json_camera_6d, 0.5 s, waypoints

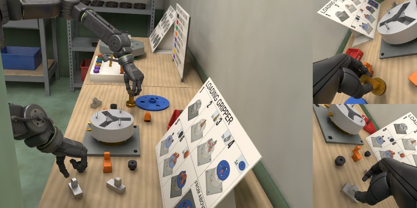R -216 177 808, -2 92 40, 83 -21 52, 15, tips 13 20 104, 13 59 105, 5 36 62, -9 34 55, -18 33 50. L -98 -43 1219, -7 90 43, -70 -35 62, 11, tips 13 -28 104, 20 -52 105, 4 -51 105, -8 -35 48, -18 -34 44. Base. Camera 1447, 7 -90 -43
{"right": {"position": [-0.216, 0.177, 0.808], "rotation": [-0.558, -0.341, 0.757, 0.830, -0.207, 0.518], "gripper": 0.015, "thumb": [0.013, 0.020, 0.104], "index": [0.013, 0.059, 0.105], "middle": [0.005, 0.036, 0.062], "ring": [-0.009, 0.034, 0.055], "little": [-0.018, 0.033, 0.050]}, "left": {"position": [-0.098, -0.043, 1.219], "rotation": [-0.711, 0.258, -0.654, -0.699, -0.355, 0.620], "gripper": 0.011, "thumb": [0.013, -0.028, 0.104], "index": [0.020, -0.052, 0.105], "middle": [0.004, -0.051, 0.105], "ring": [-0.008, -0.035, 0.048], "little": [-0.018, -0.034, 0.044]}, "base": [0.000, 0.000, 0.000]}

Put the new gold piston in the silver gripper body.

{"right": {"position": [-0.216, 0.175, 0.804], "rotation": [-0.541, -0.390, 0.745, 0.839, -0.183, 0.513], "gripper": 0.014, "thumb": [0.013, 0.020, 0.104], "index": [0.012, 0.059, 0.105], "middle": [0.005, 0.036, 0.062], "ring": [-0.009, 0.034, 0.055], "little": [-0.017, 0.033, 0.050]}, "left": {"position": [-0.099, -0.072, 1.190], "rotation": [-0.711, 0.259, -0.654, -0.700, -0.352, 0.622], "gripper": 0.000, "thumb": [0.016, -0.053, 0.092], "index": [0.017, -0.037, 0.099], "middle": [0.004, -0.039, 0.099], "ring": [-0.008, -0.035, 0.048], "little": [-0.018, -0.034, 0.044]}, "base": [0.000, 0.000, 0.000]}
